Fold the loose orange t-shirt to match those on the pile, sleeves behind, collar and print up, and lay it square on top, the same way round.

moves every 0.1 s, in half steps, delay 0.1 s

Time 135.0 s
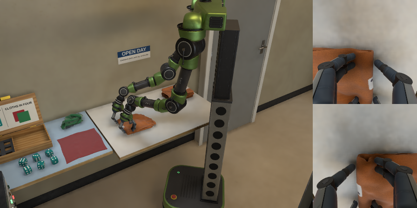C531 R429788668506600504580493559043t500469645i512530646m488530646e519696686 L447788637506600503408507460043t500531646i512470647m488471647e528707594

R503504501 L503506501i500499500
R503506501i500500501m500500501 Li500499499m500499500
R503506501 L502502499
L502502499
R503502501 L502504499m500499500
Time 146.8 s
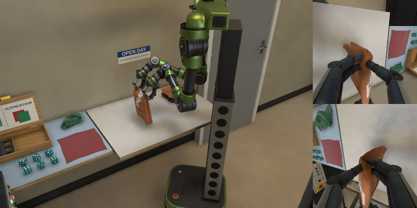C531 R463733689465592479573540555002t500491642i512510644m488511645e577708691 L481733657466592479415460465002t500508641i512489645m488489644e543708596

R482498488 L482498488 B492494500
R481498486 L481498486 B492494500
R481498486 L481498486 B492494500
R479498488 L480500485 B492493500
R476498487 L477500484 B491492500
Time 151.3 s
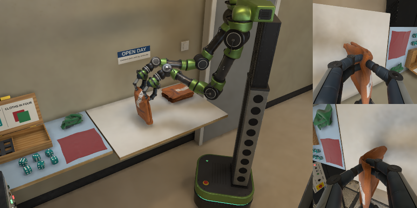C531 R464733688466592479573540555002t500491642i512510644m488511645e581693720 L483733657466592479415460464002t500508641i512489645m488489644e590705632

R478498486 L478498486 B491493500
R479496488 L481498486 B492493500
R482498488 L482498488 B492493500
R482496488 L482498488 B492494500
R483498490 L483498490 B493495500
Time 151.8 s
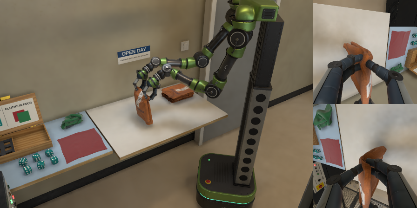C531 R463733688466592479573540555002t500491642i512510644m488511645e581689722 L482733657466592479415460464002t500508641i512489645m488489644e592704635

R485498489 L485498489 B494495500
R486498490 L486498490 B494495500
R487498492 L487498492 B494495500
R489496495 L490498492 B495496500
R492496496 L491498494 B496496500
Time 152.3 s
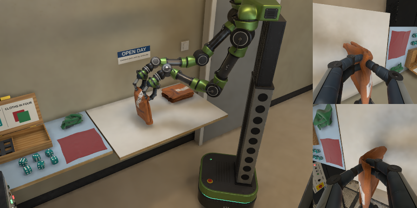C531 R463733688466592479573540555002t500491642i512510644m488511645e581685722 L482733657466592479415460464002t500508641i512489645m488489644e594703637

R492498496 L491498494 B496497500
R494498495 L492498496 B497497501
R495496496 L495498496 B497498500
R498496497 L498498497
R499498498 L499498498 B498499500
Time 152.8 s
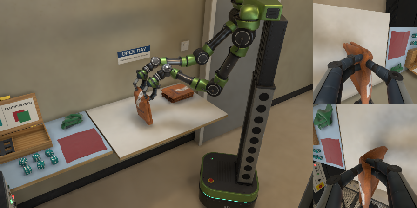C531 R463733688466592479573540555002t500491642i512510644m488511645e581683723 L482733656466592479416460464002t500508641i512489645m488489644e594703639

hold
L502498499
hold
L502498499
hold
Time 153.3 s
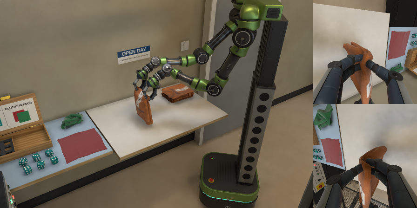C531 R463733688466592479573540555002t500491642i512510644m488511645e581682723 L482733656466591479416460464002t500508641i512489645m488489644e594703639

hold
R503498501
hold
hold
hold
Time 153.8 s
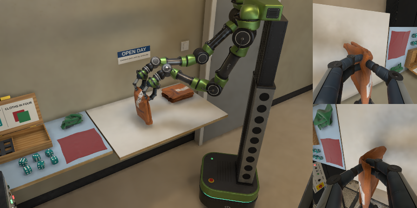C531 R463733688466592479573540555002t500491642i512510644m488511645e581682723 L482733656466592479416460464002t500508641i512489645m488489644e594703639

hold
hold
hold
R503492501 L503492501
R503478501e496478501 L503478501e496480501
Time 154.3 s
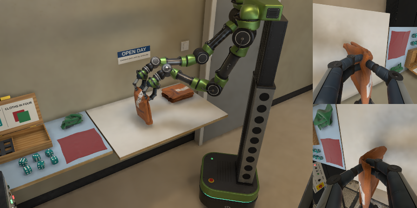C531 R463733688466592479573540555002t500491642i512510644m488511645e581682723 L482733656466592479416460464002t500508641i512489645m488489644e594703639

R503464501e496460501 L503464501e496464501
R503456501e496450501 L503456501e496454501
R506464501e496460501 L503466501e496462501
hold
hold
